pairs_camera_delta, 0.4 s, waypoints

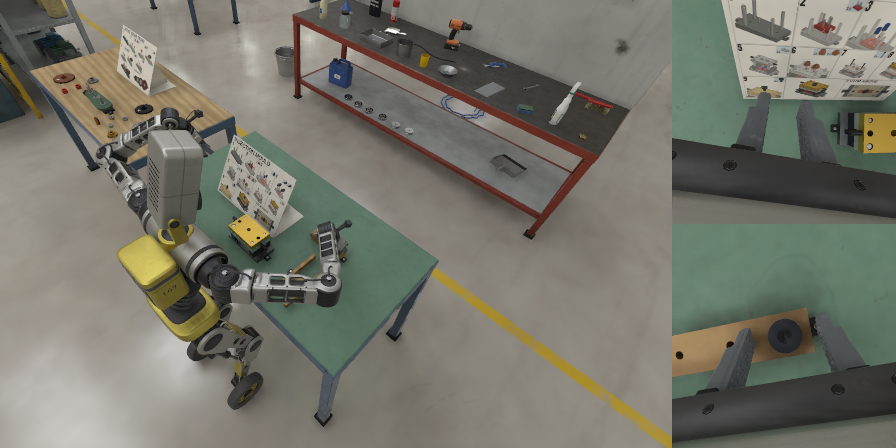R 13 94 1471, 23 33 91, 74 55 -39, 60. L -530 -312 1430, 34 34 88, 59 65 -48, 28. Base. Camera 2108, 7 -64 -77

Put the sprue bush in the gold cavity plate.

R: position x=+1 y=+1 z=+0 grip=-40 | L: position x=+0 y=+0 z=+0 | base forward=+0 left=+0 turn_left=+0.0
